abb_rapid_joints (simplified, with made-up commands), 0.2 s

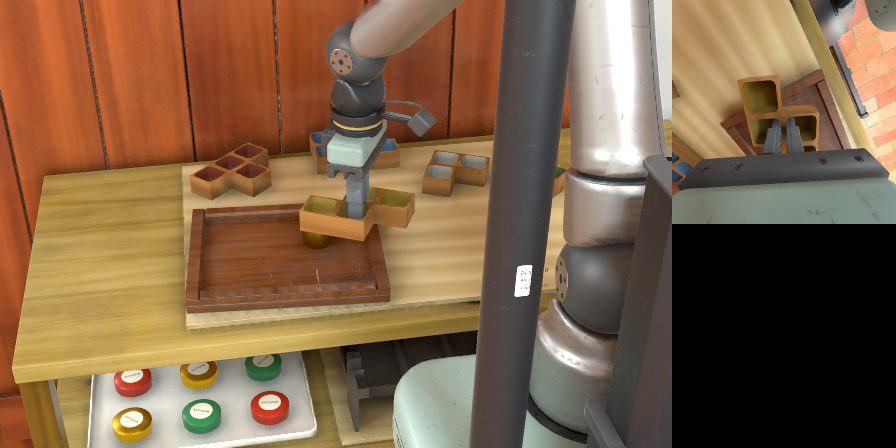R joints 7 16 44 124 -16 45 -15, 371 209 921, 0 0 -100, -89 46 0, 7. Torso joints 465. Camera -737 407 1622, 83 -13 -54, -16 -99 -1
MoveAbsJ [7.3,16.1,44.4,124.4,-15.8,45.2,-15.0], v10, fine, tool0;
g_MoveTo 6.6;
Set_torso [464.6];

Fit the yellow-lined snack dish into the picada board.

MoveAbsJ [1.1,20.9,46.4,120.8,-20.8,46.5,-15.8], v300, fine, tool0;
g_MoveTo 0.1;
